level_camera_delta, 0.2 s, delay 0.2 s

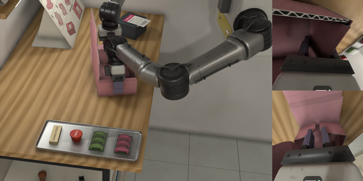R -64 1047 1682, -1 100 0, 98 1 20, 24. L -21 1090 1446, 6 95 -30, 17 -30 -94, 47. Base. Camera 1123, 3 60 80, 100 -5 0

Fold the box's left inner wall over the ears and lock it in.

R503507498500500499501 L500501505522499505503 B500500500
